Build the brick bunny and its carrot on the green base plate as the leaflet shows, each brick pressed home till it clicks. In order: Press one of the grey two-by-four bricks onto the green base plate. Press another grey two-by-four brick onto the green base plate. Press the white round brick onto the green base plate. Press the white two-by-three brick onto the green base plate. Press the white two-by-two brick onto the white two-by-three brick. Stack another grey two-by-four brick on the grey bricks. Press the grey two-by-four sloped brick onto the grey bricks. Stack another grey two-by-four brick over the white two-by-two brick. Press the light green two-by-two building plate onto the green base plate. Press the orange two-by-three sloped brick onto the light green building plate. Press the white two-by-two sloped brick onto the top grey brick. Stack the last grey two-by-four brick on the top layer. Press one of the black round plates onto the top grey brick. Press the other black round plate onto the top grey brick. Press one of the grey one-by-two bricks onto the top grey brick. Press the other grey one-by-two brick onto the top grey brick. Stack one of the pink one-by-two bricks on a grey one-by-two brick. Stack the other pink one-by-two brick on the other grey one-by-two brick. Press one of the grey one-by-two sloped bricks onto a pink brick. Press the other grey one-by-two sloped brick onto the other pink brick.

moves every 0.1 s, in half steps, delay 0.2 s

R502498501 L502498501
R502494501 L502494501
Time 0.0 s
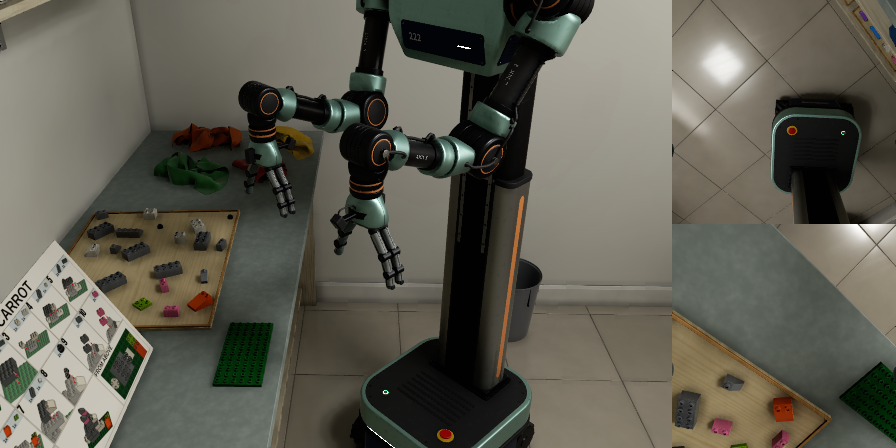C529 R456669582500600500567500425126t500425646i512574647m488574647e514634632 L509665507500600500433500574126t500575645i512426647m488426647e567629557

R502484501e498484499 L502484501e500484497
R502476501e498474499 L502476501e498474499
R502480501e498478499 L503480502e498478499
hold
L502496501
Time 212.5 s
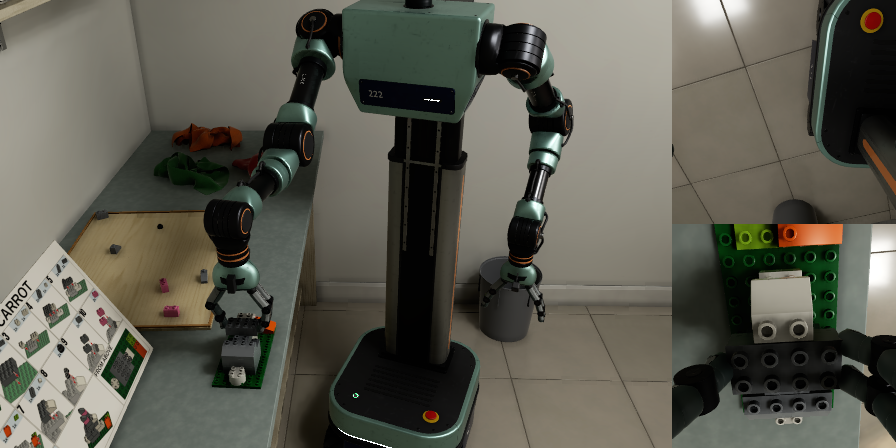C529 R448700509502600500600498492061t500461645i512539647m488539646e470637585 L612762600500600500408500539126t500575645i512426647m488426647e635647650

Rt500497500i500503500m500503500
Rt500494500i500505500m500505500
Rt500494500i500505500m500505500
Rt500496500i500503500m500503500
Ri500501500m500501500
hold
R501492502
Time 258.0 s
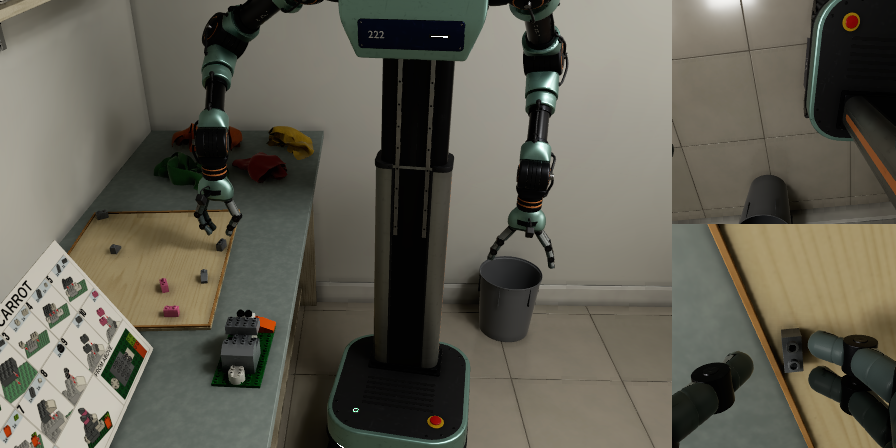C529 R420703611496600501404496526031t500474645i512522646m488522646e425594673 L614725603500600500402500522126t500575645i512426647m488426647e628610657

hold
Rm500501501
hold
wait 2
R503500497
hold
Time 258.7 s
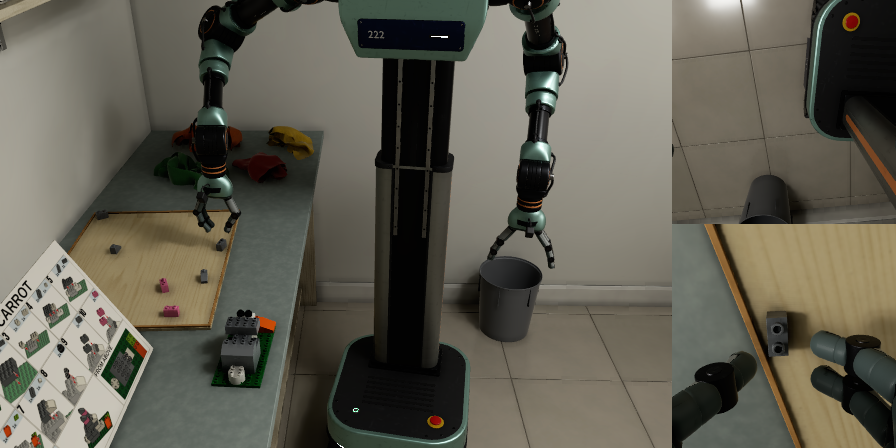C529 R420703613496600501403496525031t500475645i512523646m488523647e425593673 L614725603500600500402500522126t500575645i512426647m488426647e628610657

hold
R500498500
hold
R500510500
R502530499500504500500
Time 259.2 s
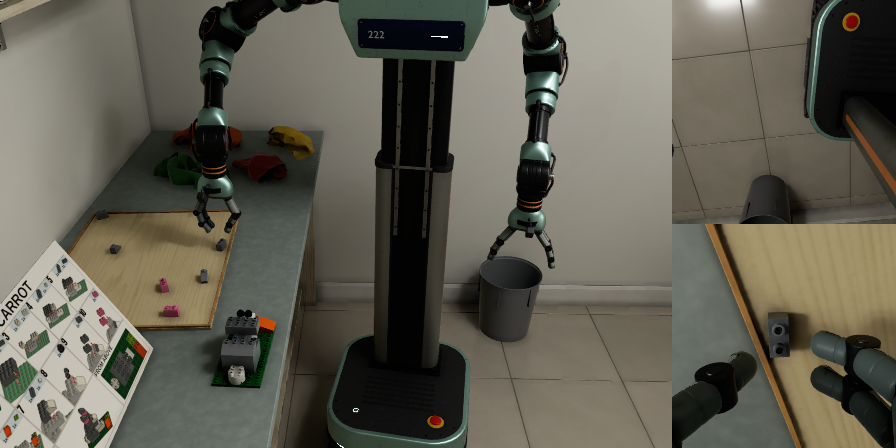C529 R420703613496600501403496525031t500475645i512523646m488523647e425594673 L614725603500600500402500522126t500575645i512426647m488426647e628610657

R502542499
R502542499
R502534499
R502514499
hold
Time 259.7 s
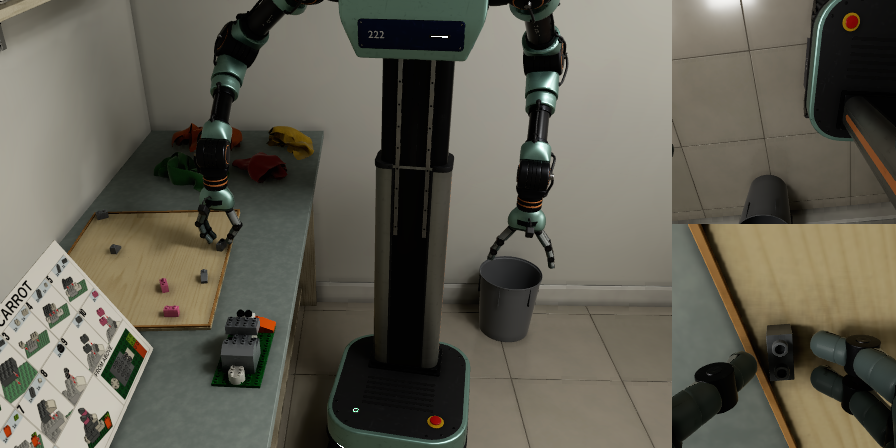C529 R420712613496600501404496526031t500475645i512523646m488523647e433604673 L614725603500600500402500522126t500575645i512426647m488426647e628610657

hold
Rt500504501i500496501m500494500
hold
Rt500505500i500495500m500494500
Rt500506500i500494500m500494500
Rt500506500i500494500m500494500
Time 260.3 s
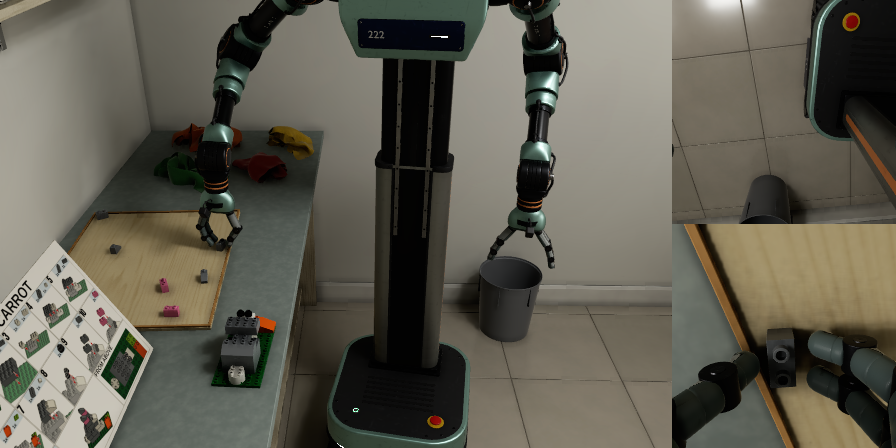C529 R420713613496600501404496526024t500479646i512521647m488519647e435606673 L614725603500600500402500522126t500575645i512426647m488426647e628610657

Rt500506500i500494500m500494500
Rt500506500i500494500m500494500
Rt500502499i500498499m500498499
Rt500511495i500491496m500491496
Rt500521489i500484492m500484492
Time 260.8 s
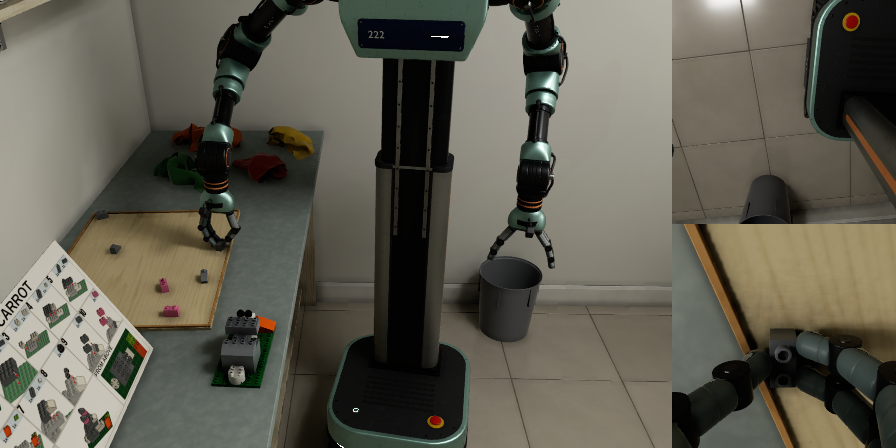C529 R420713613496600501404496526013t500484646i512515647m488513648e435605673 L614725603500600500402500522126t500575645i512426647m488426647e628610657

Rt500527485i500480490m500479490
Ri500481491
R501484497
R501460496i500481491
R506452475t500525487
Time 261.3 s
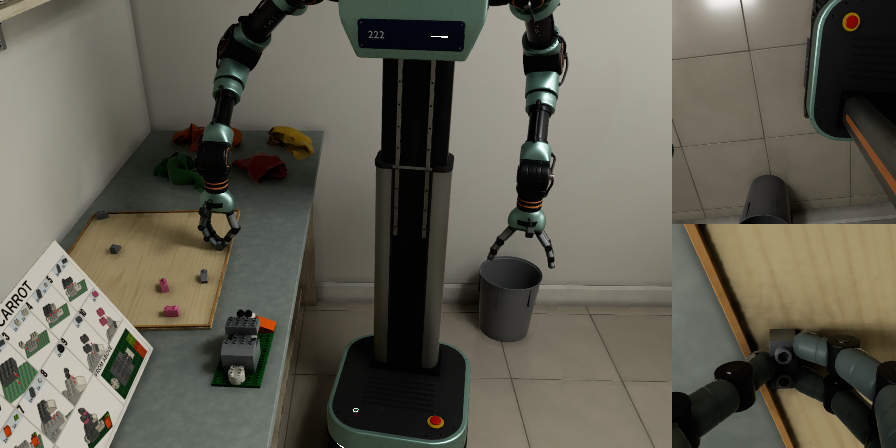C529 R420713613496600501404496526010t500486645i512513646m488512647e435606673 L614725603500600500402500522126t500575645i512426647m488426647e628610657

R517462437500498500500
R522472410502496499500
R523478399502494499500
R523482399501494502500
R525482399501494502500
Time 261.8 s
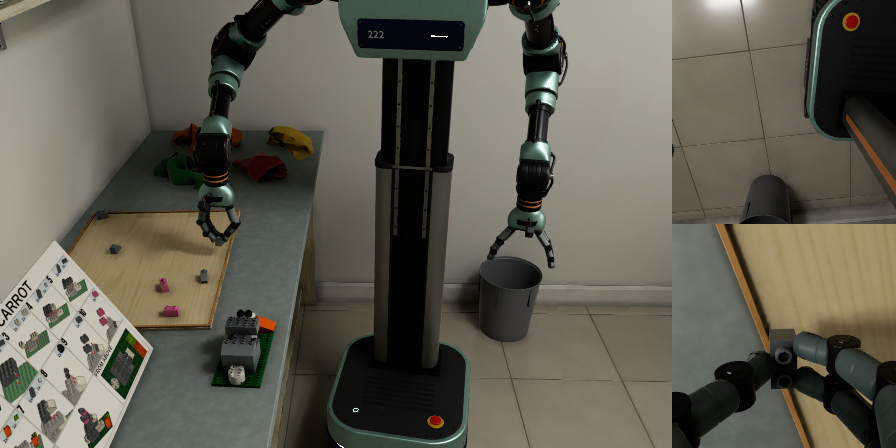C529 R423704601496600501403496525009t500486645i512513646m488512647e433606669 L614725603500600500402500522126t500575645i512426647m488426647e628610657

R526482401500494500500
R524482403
R522482404500496500500
R524482401500494500500
R524482401501494502500
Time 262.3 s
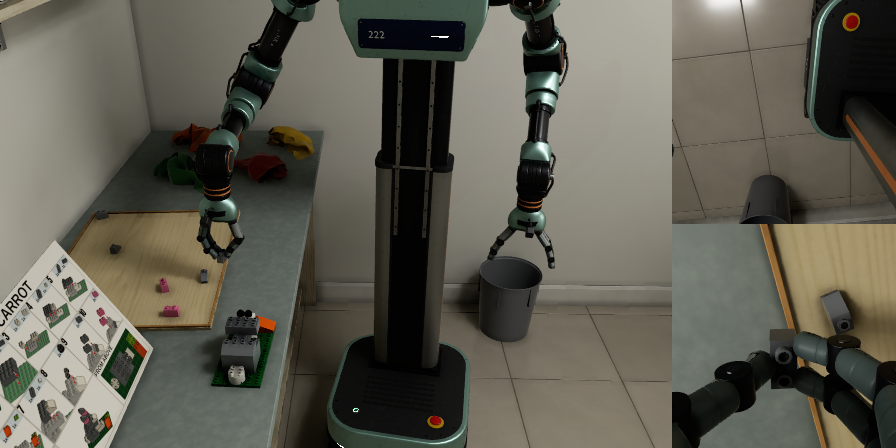C529 R429699571496600501402496520009t500486645i512513646m488512647e448627644 L614725603500600500402500522126t500575645i512426647m488426647e628610657

R524482401501494502500
R524482403498494501500
R524482403498496501500
R523482406500496500500
R523482406500494500500
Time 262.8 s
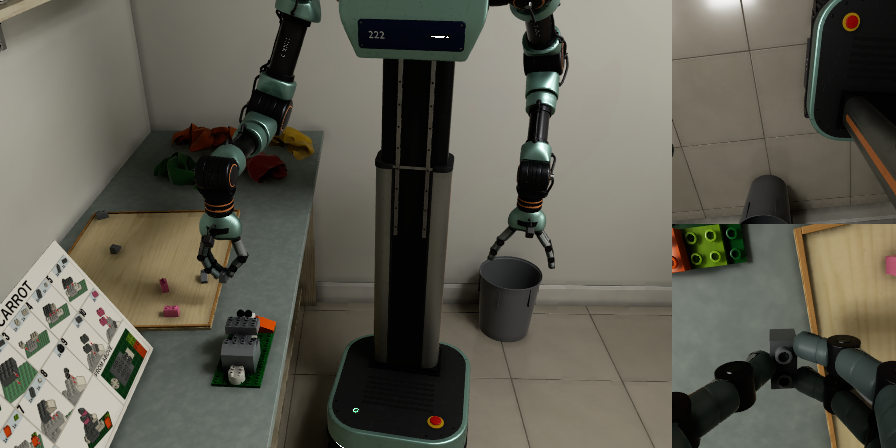C529 R435694543496600501401495514009t500486645i512513646m488512647e459631616 L614725603500600500402500522126t500575645i512426647m488426647e628610657

R522482404
R521482406499496503500
R521482417498494501500
R516486442
R507490466
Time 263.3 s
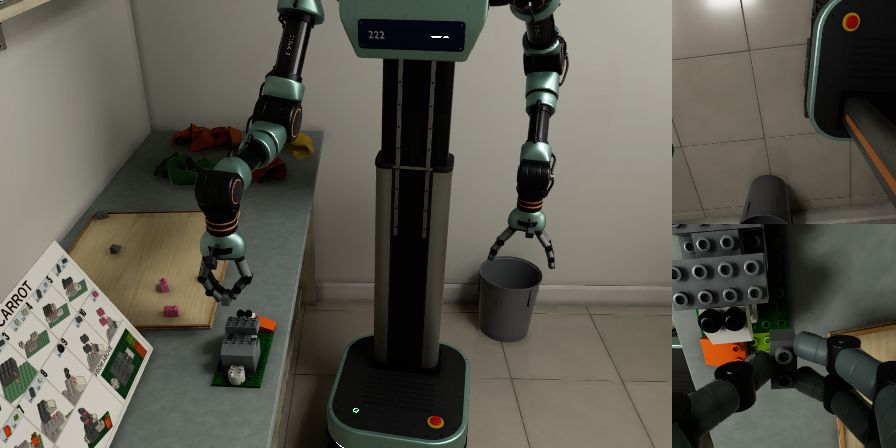C529 R440690516495600501401495510009t500486645i512513646m488512647e465623590 L614725603500600500402500522126t500575645i512426647m488426647e628610657

R502496489
R500498500
hold
hold
hold
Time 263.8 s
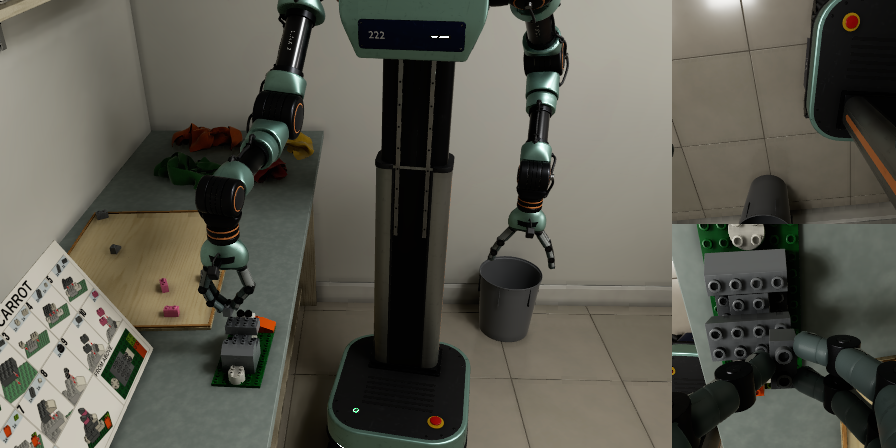C529 R442689510495600501401495509009t500486645i512513646m488512647e465620585 L614725603500600500402500522126t500575645i512426647m488426647e628610657

hold
R499498504
R497498505
hold
Ri500481492m500479490
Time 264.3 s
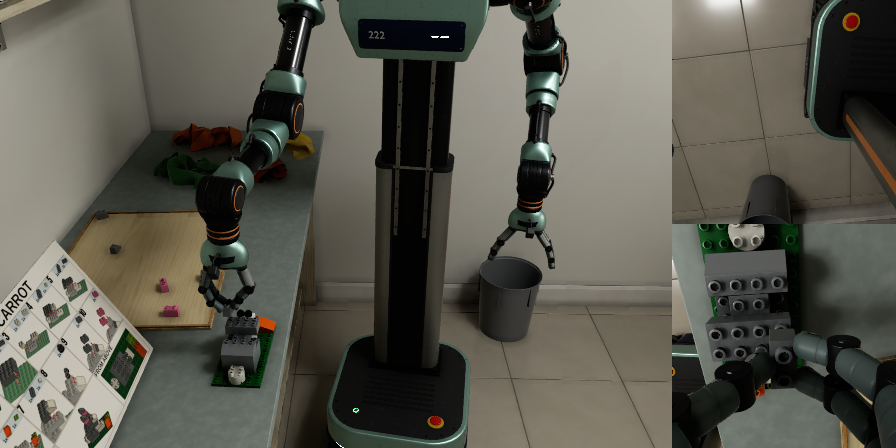C529 R442688510495600501401495509009t500486645i512513646m488512647e465620586 L614725603500600500402500522126t500575645i512426647m488426647e628610657

hold
R501500502500498500500
R503508503503496501500
R503516503503494501500
R501516502503496501500
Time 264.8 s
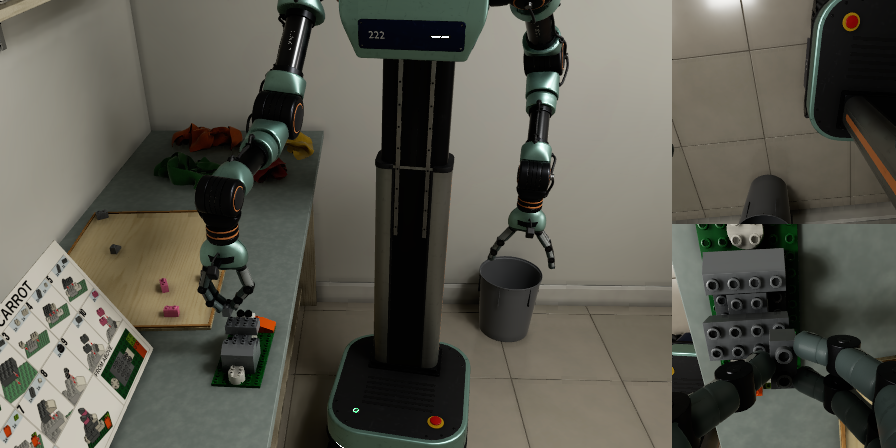C529 R442690510495600502400495508009t500486645i512513646m488512647e466620585 L614725603500600500402500522126t500575645i512426647m488426647e628610657

R501514502501498502500
R501514502
R499514504
hold
hold
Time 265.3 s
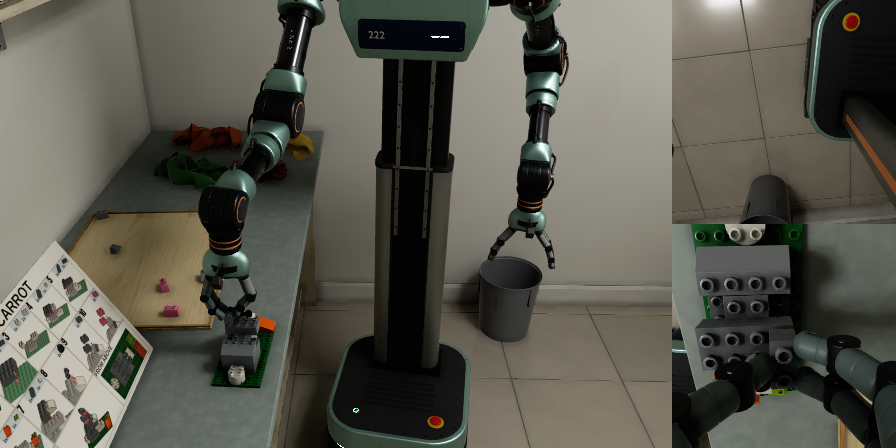C529 R442694510494600502400494505009t500486645i512513646m488512647e466619584 L614725603500600500402500522126t500575645i512426647m488426647e628610657

R501500504
R501498504
R501500504
R499502504
R501506504
R501510504
R501512504
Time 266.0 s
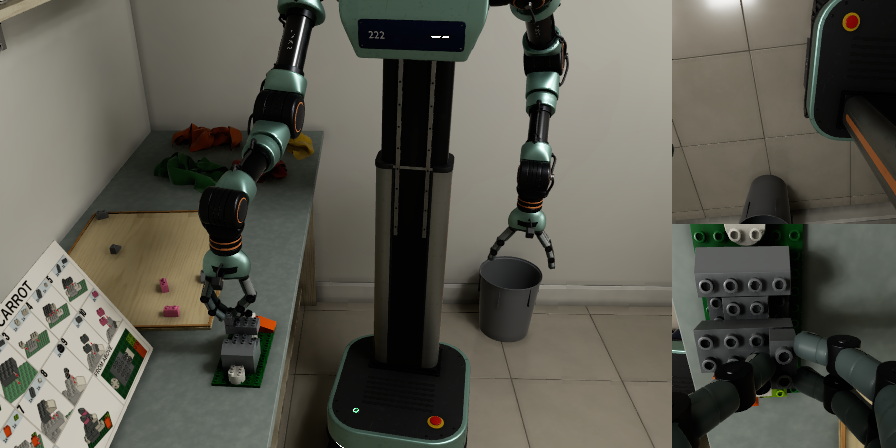C529 R442694510494600502400494505009t500486645i512513646m488512647e466619584 L614725603500600500402500522126t500575645i512426647m488426647e628610657

R501512504
hold
hold
R499508504
R499504504
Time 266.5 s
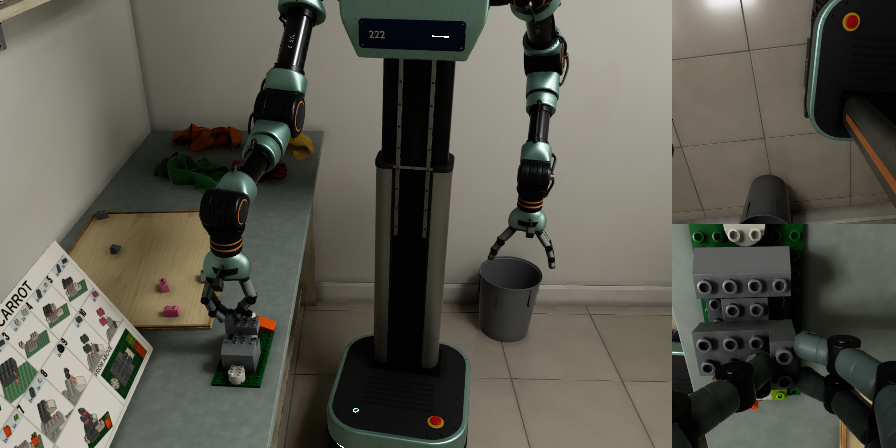C529 R442695510494600502400494505009t500487645i512513646m488512646e466618583 L614725603500600500402500522126t500575645i512426647m488426647e628610657

hold
R499502504
hold
Rt500524487m500478489
hold
hold
R501498502500500500500
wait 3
Rt500515493i500488495m500486494
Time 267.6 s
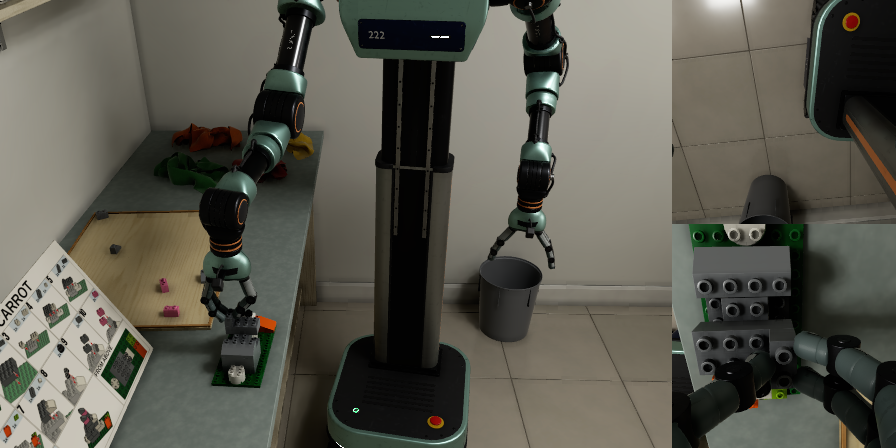C529 R442695510494600502400494505012t500485645i512515646m488513647e466619584 L614725603500600500402500522126t500575645i512426647m488426647e628610657

Rt500503499i500498499m500497499
Rt500499500i500501500m500501500
Rt500498500i500502500m500502500
Rt500497500i500503500m500503500
Rt500495500i500505500m500506500
Rt500495500
Rt500497500
Ri500501500
hold
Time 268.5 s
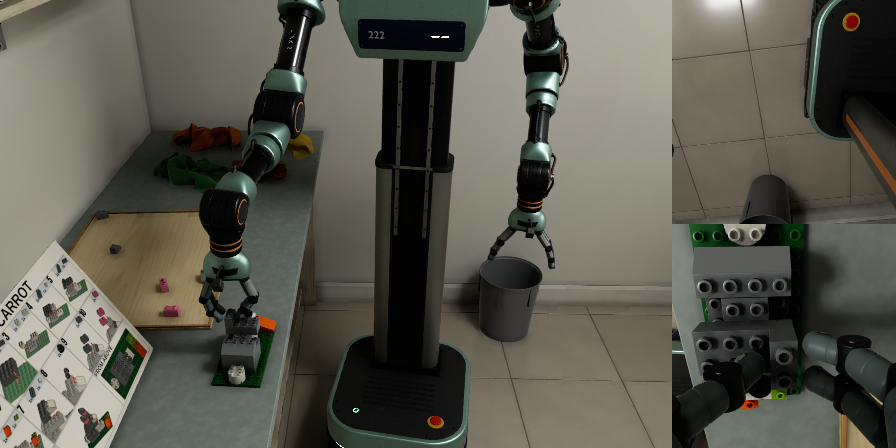C529 R442695510494600502400494505023t500479645i512519647m488519647e466619584 L614725603500600500402500522126t500575645i512426647m488426647e628610657

R499488503
R497466505
R484450516500504500500
R456454538500512500500
R433466557499520498500
R421474565499522498500
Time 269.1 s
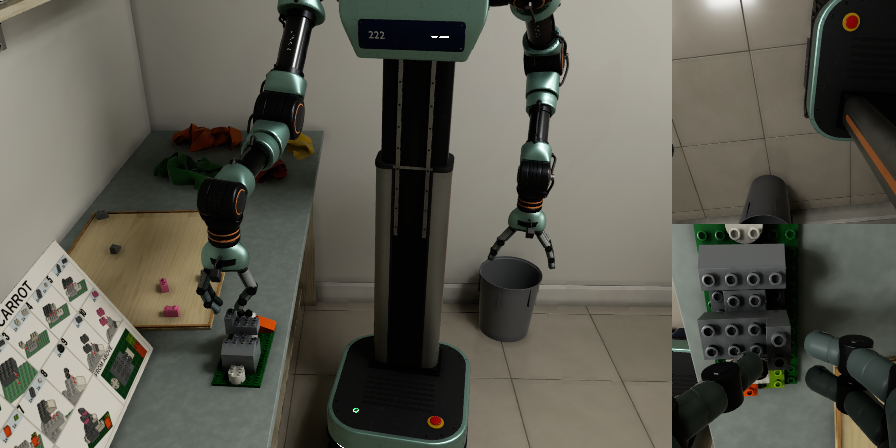C529 R439687512494600502400494508024t500479645i512520647m488520647e463622589 L614725603500600500402500522126t500575645i512426647m488426647e628610657

R417478566500522500500
R420480563500522500500
R421478565500522500500
R422478564499522498500
R422478564499522498500
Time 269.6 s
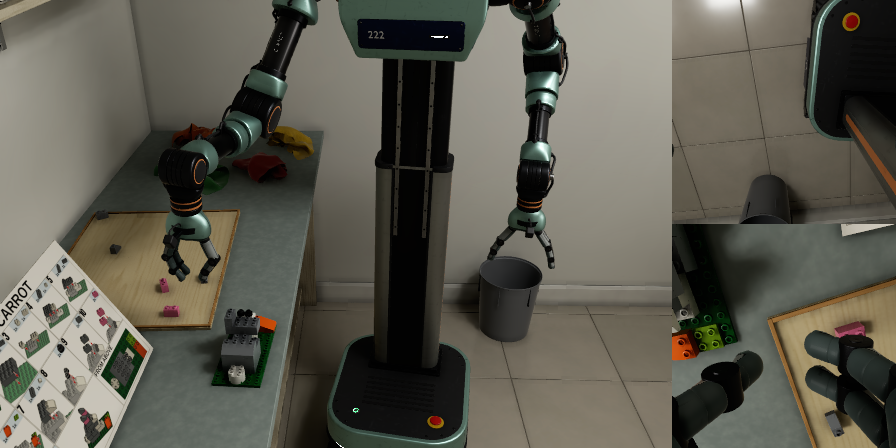C529 R418681530495600502404494528024t500479645i512520647m488520647e446623605 L614725603500600500402500522126t500575645i512426647m488426647e628610657

R421478565500522500500
R419478567500524500500
R421480565500522500500
R419478565500522500500
R422478564500522500500
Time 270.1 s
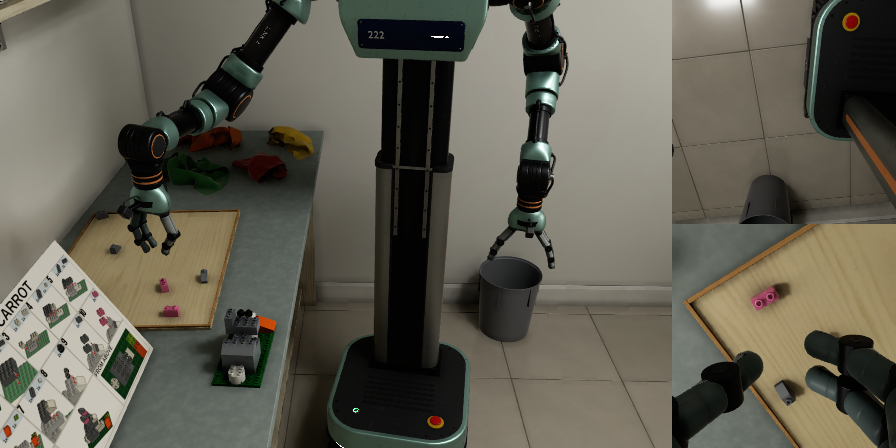C529 R398676547496600503412495546024t500479645i512520647m488520647e432617618 L614725603500600500402500522126t500575645i512426647m488426647e628610657

R421476567500522500500
R421478567500522500500
R421478565500524500500
R424478562500522500500
R433480557498520501500
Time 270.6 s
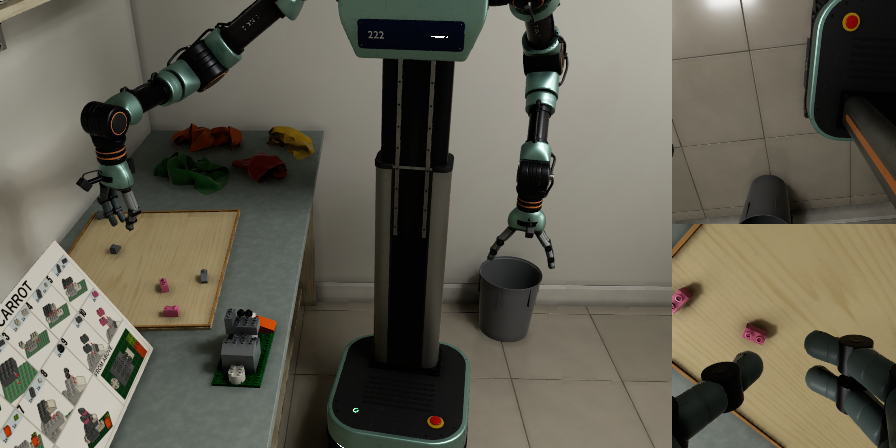C529 R374670567497600504425495566024t500479645i512520647m488520647e415600633 L614725603500600500402500522126t500575645i512426647m488426647e628610657

R446484546501516502500
R466488530501510502500
R487492513
hold
R504498499500500500500
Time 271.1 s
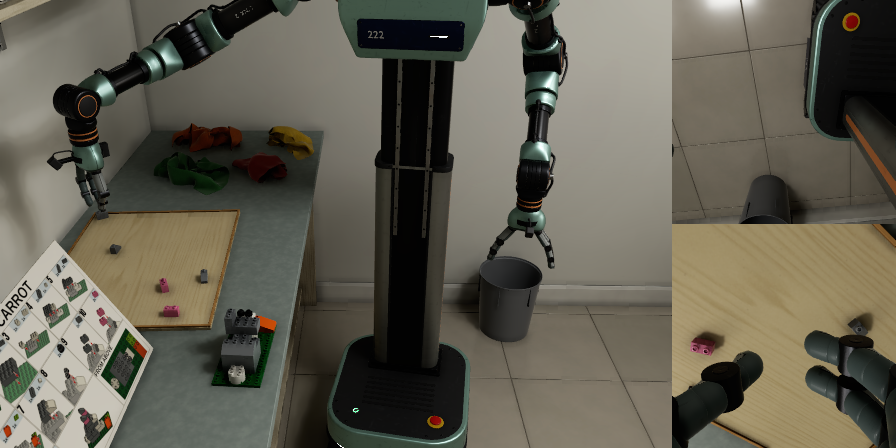C529 R360666579498600504435496576024t500479645i512520647m488520647e411593637 L614725603500600500402500522126t500575645i512426647m488426647e628610657

hold
B498498498
B490492490
B477484478
R497498510 B465475468
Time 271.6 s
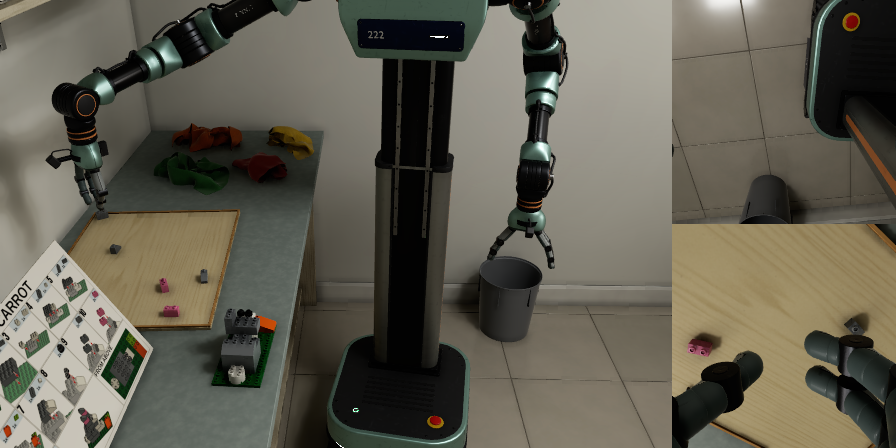C529 R359666580497600504436495577024t500479645i512520647m488520647e410592640 L613725603500600501403500522126t500575645i512426647m488426647e627610658

B459471462
B459470461
B463473465
B472480473
B485490485
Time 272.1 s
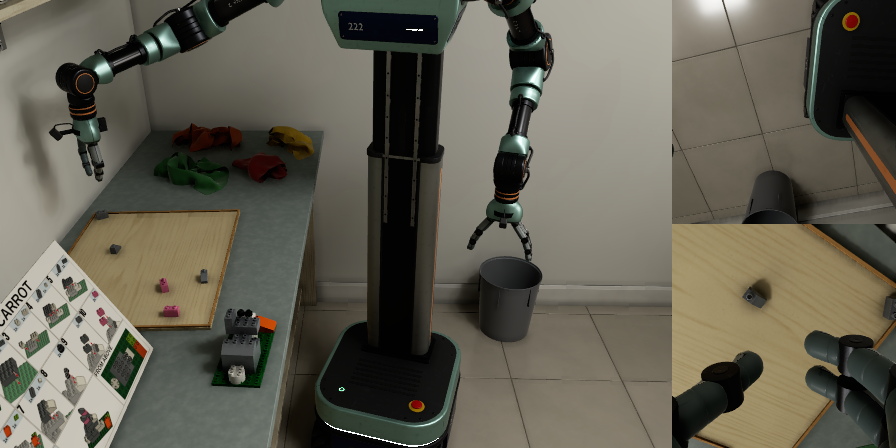C529 R343666630498600503446496584024t500479645i512520647m488520647e403592682 L599725619500600500406500535126t500575645i512426647m488426647e620610670

hold
hold
hold
hold
hold
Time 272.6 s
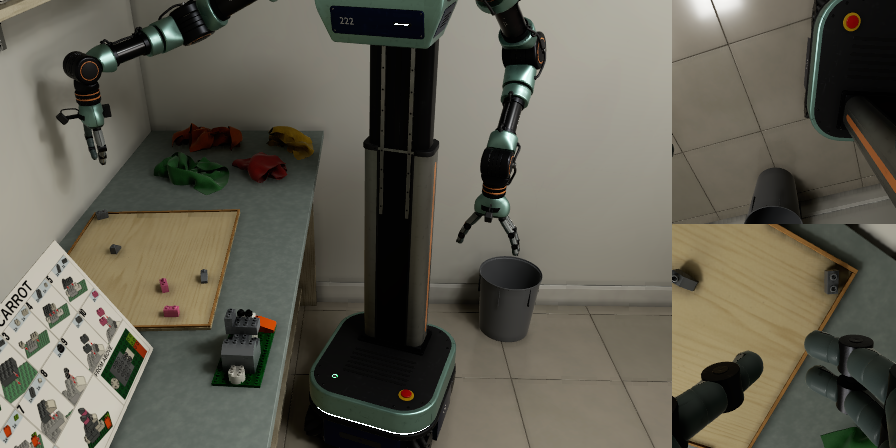C529 R342666641498600504449495586024t500479645i512520647m488520647e402592690 L597725621500600501408500539126t500575645i512426647m488426647e619610672

hold
hold
hold
hold
hold
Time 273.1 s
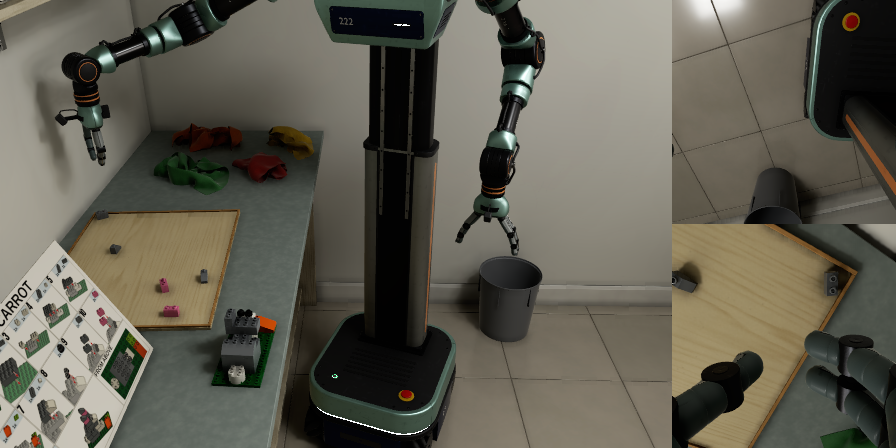C529 R341666643498600504450496586024t500479645i512520647m488520647e402592690 L596725622500600500408500538126t500575645i512426647m488426647e619610672

R501502502 L500502500
R501510502e500512500 L501510502e498512501
R501522502e500526500 L501524502e501526502
R503534501e500538500 L502536499e500538500
R502544499e501544497 L502546499e497544499
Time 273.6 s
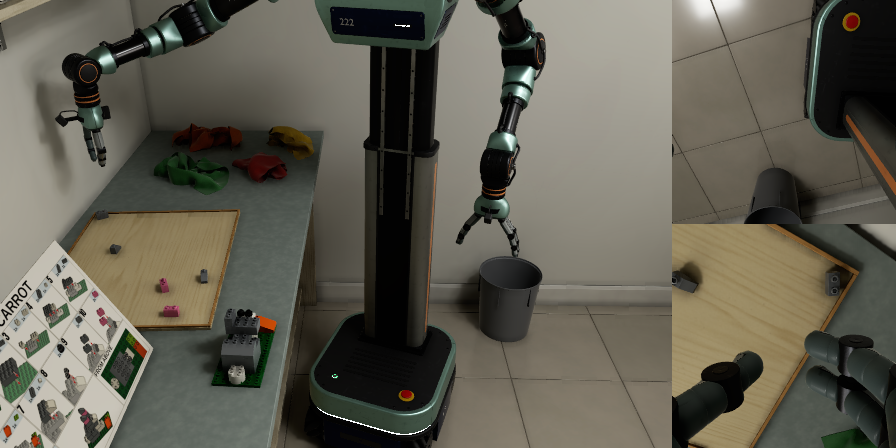C529 R341668642498600504450496586024t500479645i512520647m488520647e402595690 L596727622500600500408500538126t500575645i512426647m488426647e619613672

R504550498e504550495 L502552499e495548496
R502546499e501546497 L502548499e496546497
R503538501e500540500 L503540501e500540500
R503536501e500538500 L503538501e500538500
R503534501e500536500 L503536501e501536502
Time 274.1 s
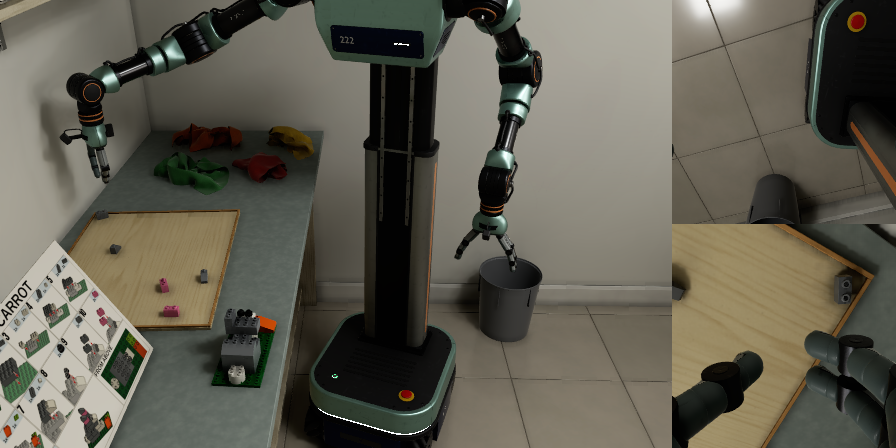C529 R341681642498600504450496586024t500479645i512520647m488520647e403608689 L596740622500600500408500538126t500575645i512426647m488426647e618625672

R502534499e500538500 L502536499e500538500
R502536499e500538500 L502538499e500538500
R503536501e500538500 L500538500e500540500
R503532501e499536503 L501536502e501538502
R503536501e498540501 L503538501e501540502
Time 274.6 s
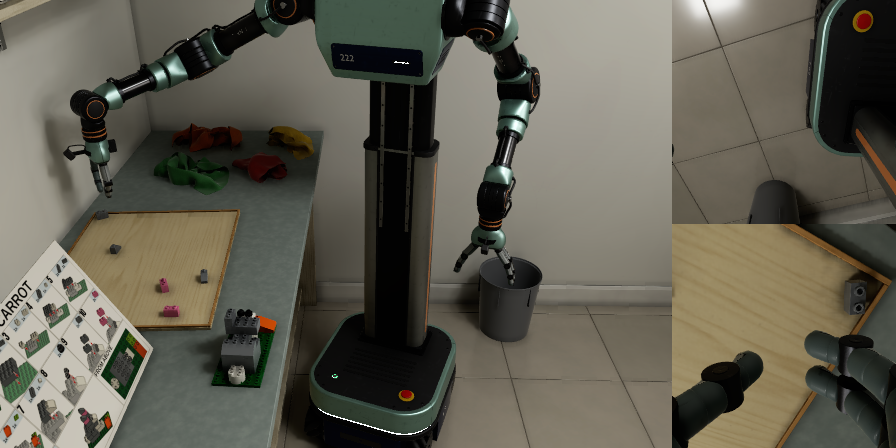C529 R341692642498600504450496586024t500479645i512520647m488520647e403618689 L596751622500600500408500538126t500575645i512426647m488426647e618636672

R503538501e500542500 L502540499e500540500
R502538499e500540500 L502540499e500540500
R502528499e497532504 L502530499e504534503
R502514499e496520505 L503516501e506522503
L501506502
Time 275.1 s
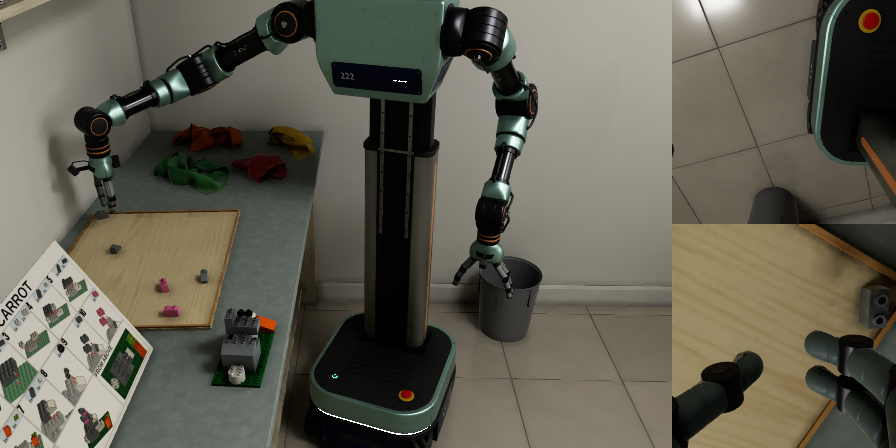C529 R341702642498600504450496586024t500479645i512520647m488520647e402629690 L596761622500600500408500538126t500575645i512426647m488426647e619646672

hold
R503498501
hold
hold
R488496516
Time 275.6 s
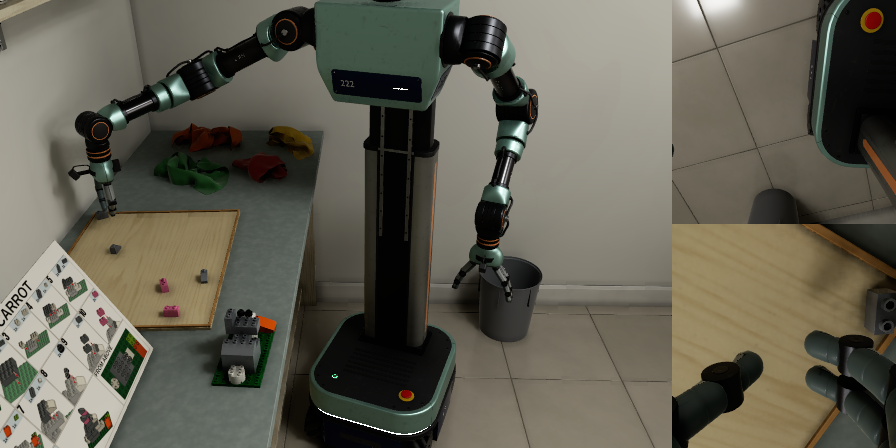C529 R341703642498600504450496586024t500479645i512520647m488520647e402630690 L596762622500600500408500538126t500575645i512426647m488426647e619647672

R472496531
R459496545
R454496553
R460496547
R473498531
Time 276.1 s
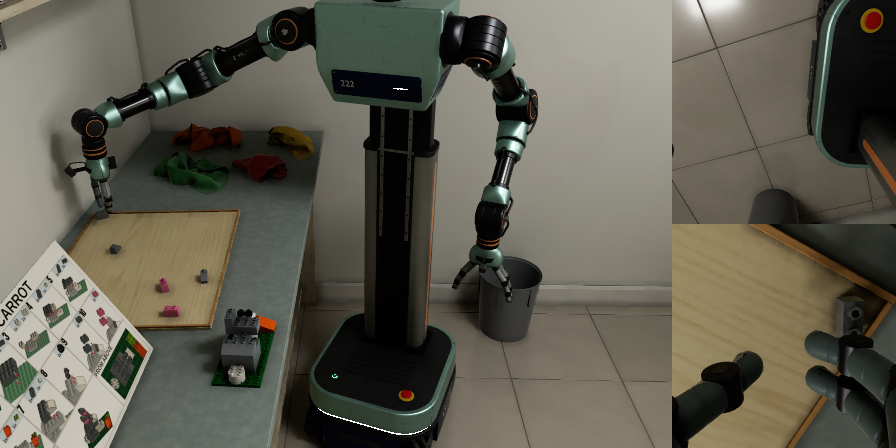C529 R336703648498600504450496586024t500479645i512520647m488520647e401628690 L596763622500600500408500538126t500575645i512426647m488426647e619648672

R488498516
hold
hold
hold
hold
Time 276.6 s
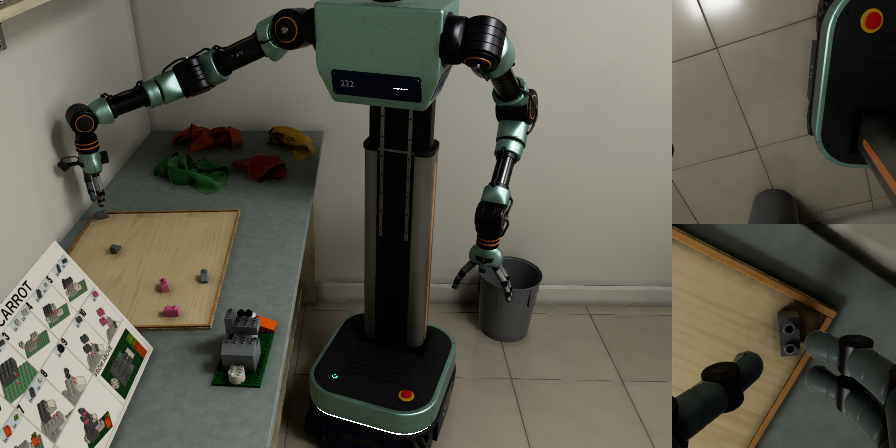C529 R329703656498600504449496586024t500479645i512520647m488520647e400627688 L596763622500600500408500538126t500575645i512426647m488426647e619648672

hold
R504496498
hold
R502496499
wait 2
R501520502498498501500t500496500i500504500m500504500
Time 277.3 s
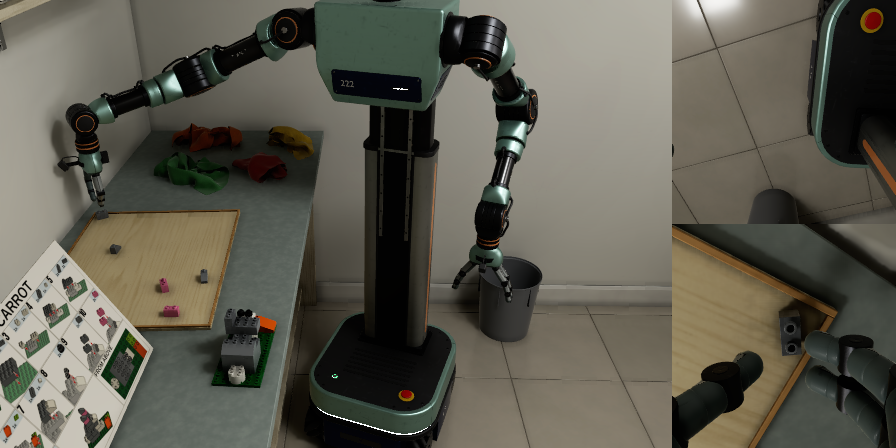C529 R329703656498600504449496586024t500479645i512520647m488520647e400627688 L596763622500600500408500538126t500575645i512426647m488426647e619648672

R501540502t500490500i500510500m500509500
R500546500i500509500
R500540500t500494500
R502522499
R503506501
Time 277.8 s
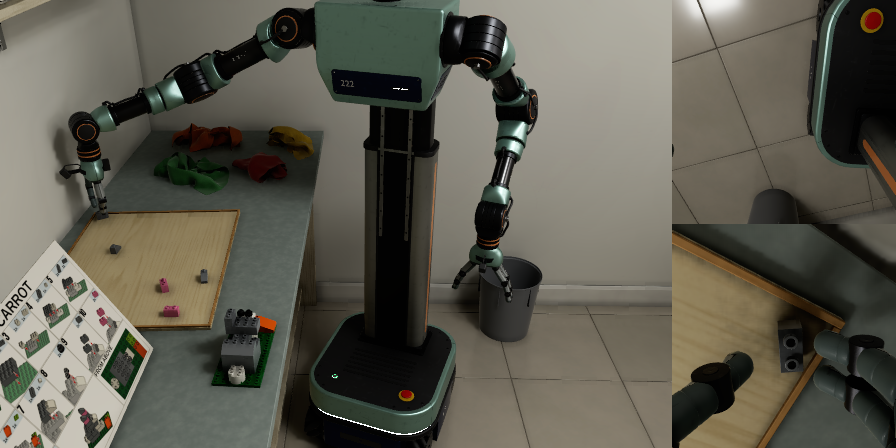C529 R329710656498600503449496586038t500472645i512527647m488527647e401631683 L596763622500600500408500538126t500575645i512426647m488426647e619648672

R503498501
hold
Rt500504500i500496500m500495500
Rt500505500i500495500m500494500
Ri500495500m500494500
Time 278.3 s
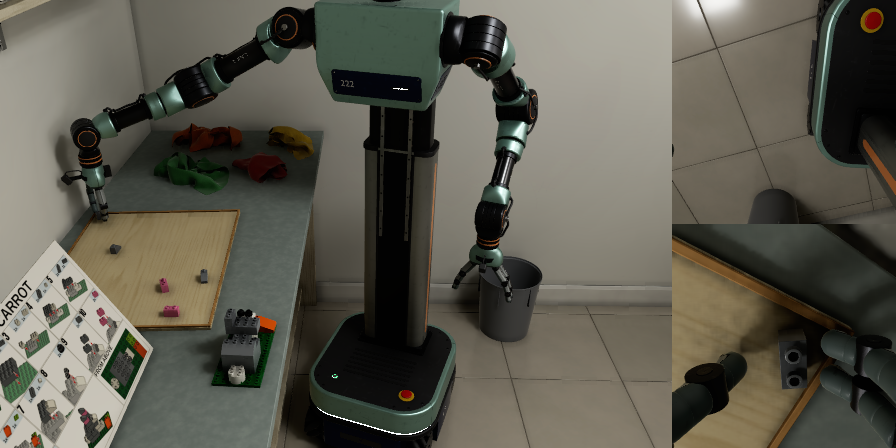C529 R329714656498600503449496586043t500470645i512529647m488529647e402632681 L596763622500600500408500538126t500575645i512426647m488426647e619648672

Rt500505500i500495500m500494500
Rt500505500i500495500m500494500
Ri500495500m500494500
Rt500505500i500495500m500494500
Rt500504500i500495500m500494499
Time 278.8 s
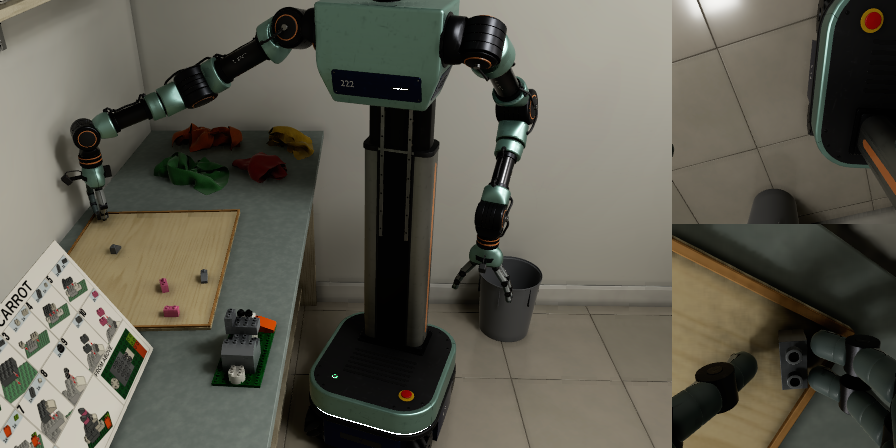C529 R329714656498600503449496586027t500477645i512522647m488520647e402632681 L596763622500600500408500538126t500575645i512426647m488426647e619648672

Rt500504500i500495500m500494499
Rt500504500i500495500m500494500
Rt500504500i500495500m500495500
Rt500499500i500495500m500495500
Rt500505498i500496498m500496498
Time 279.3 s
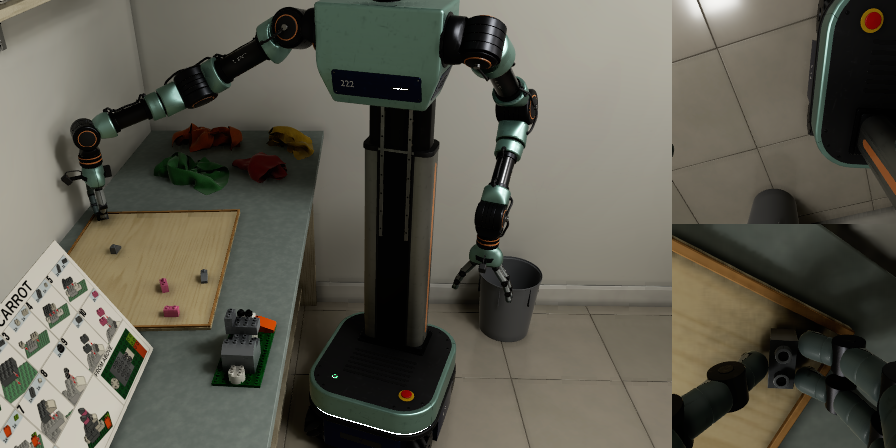C529 R329714656498600503449496586014t500483645i512515647m488512647e402632681 L596763622500600500408500538126t500575645i512426647m488426647e619648672

Rt500515493i500489495m500489495
Rt500525488i500484492m500484492
Rt500526487i500482492m500482491
R502492499501498502500m500481490
R504470498501496502500
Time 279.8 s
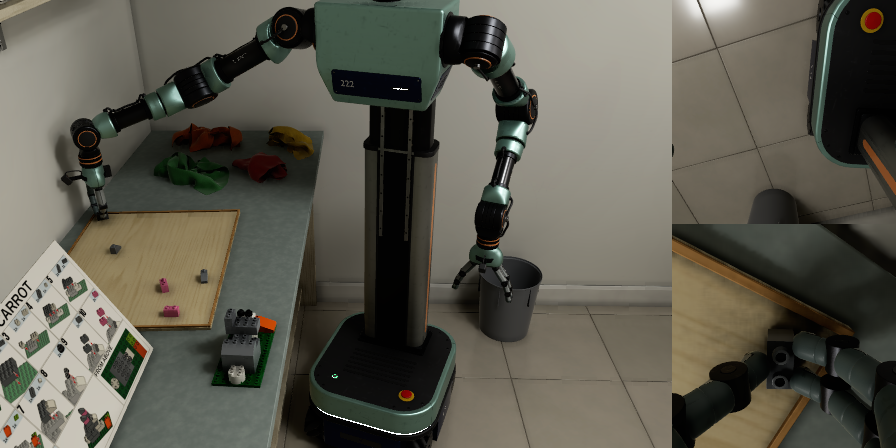C529 R329714656498600503449496586010t500484645i512513646m488510646e402632681 L596763622500600500408500538126t500575645i512426647m488426647e619648672

R511448492500490500500
R530454468501464497500
R551470443500436496500
R559482433502424495500
R560486431502422495500
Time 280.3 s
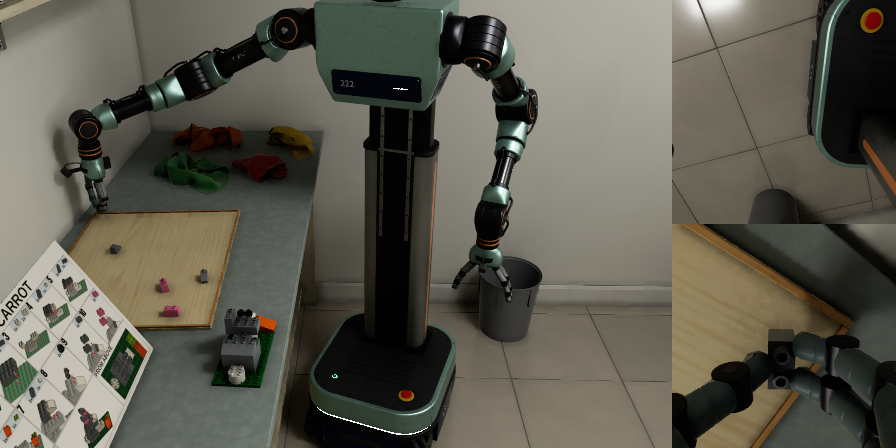C529 R333705651497600503433496574010t500485645i512513646m488510646e402629689 L596763622500600500408500538126t500575645i512426647m488426647e619648672

R562488430500422496500
R560486431500422496500
R558486432500424496500
R558486432498424496500
R560486431500422496500
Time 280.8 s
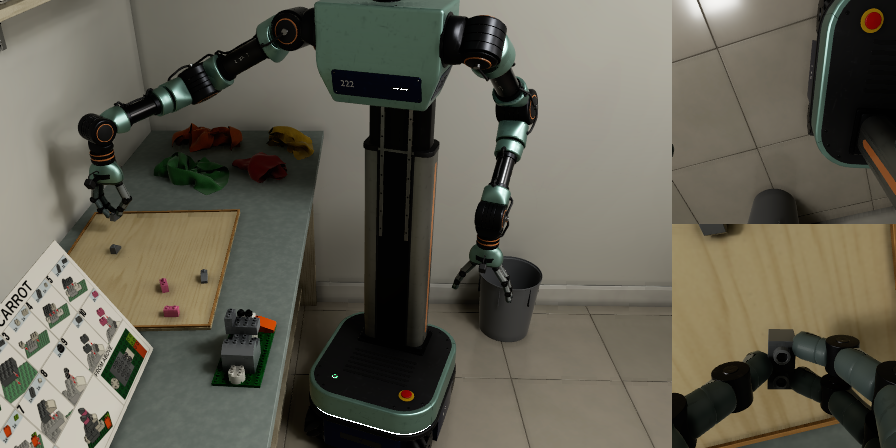C529 R349702631499600503400499508010t500485645i512513646m488510646e404635686 L596763622500600500408500538126t500575645i512426647m488426647e619648672

R560486431500422496500
R560486431498422496500
R559488433499424498500
R559488433499424498500
R560486431498422496500
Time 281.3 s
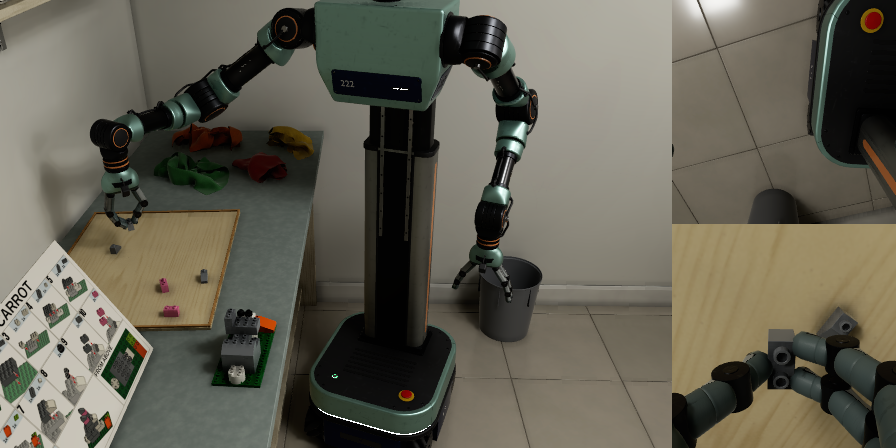C529 R365699612500600502421501439010t500485645i512513646m488510646e410645675 L596763622500600500408500538126t500575645i512426647m488426647e619648672

R560486431498422496500
R560486431499422498500
R559486433499424498500
R559488433499424498500
R559488433498422496500
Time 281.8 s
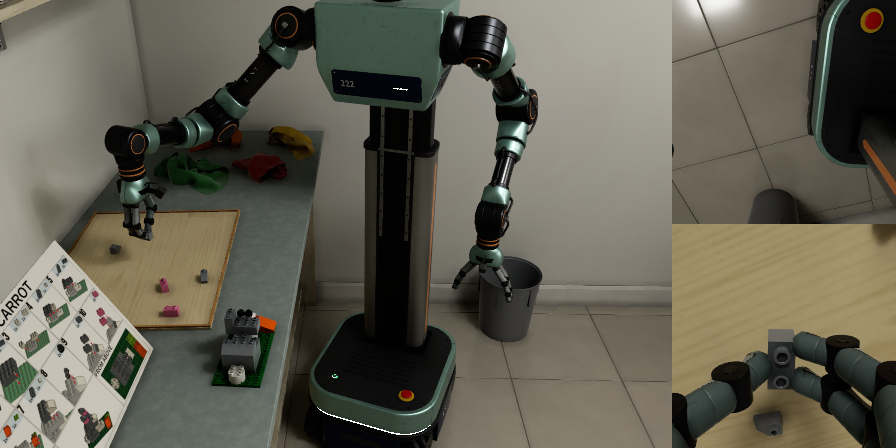C529 R379696594501600501476501403010t500485645i512513646m488510646e417652662 L596763622500600500408500538126t500575645i512426647m488426647e619648672

R561486432498420496500
R559486433497422499500
R558488434497424499500
R559488433496422497500
R559486433495422498500
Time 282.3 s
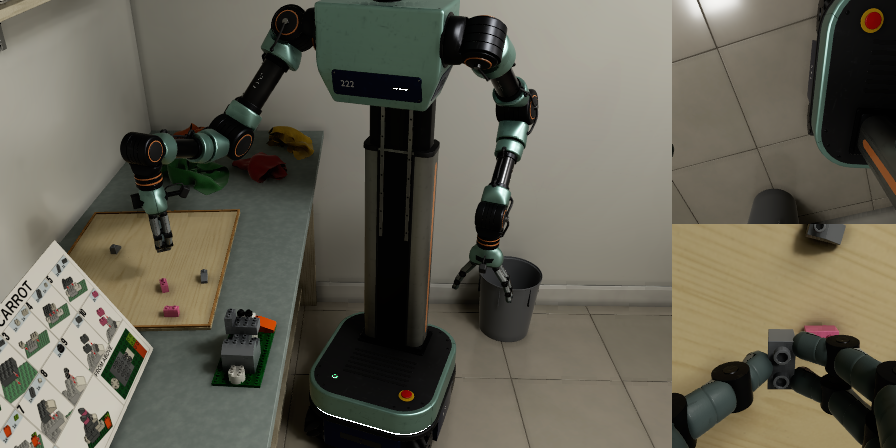C529 R396692573503600501555499416010t500485645i512513646m488510646e432655639 L596763622500600500408500538126t500575645i512426647m488426647e619648672

R559486433496422500500
R552488440497430499500
R541488455497446499500
R529492470497464499500
R513496486497482499500
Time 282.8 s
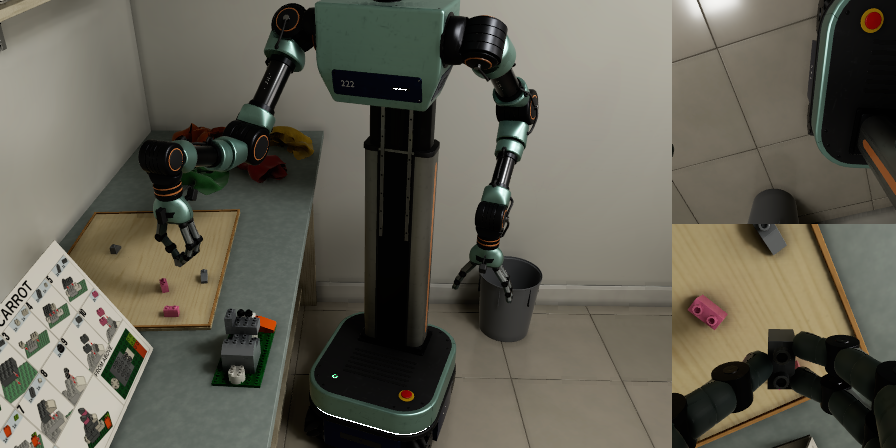C529 R411690555504600500596496471010t500485645i512513646m488510646e442650624 L596763622500600500408500538126t500575645i512426647m488426647e619648672

R504496498498494501500
hold
hold
hold
hold
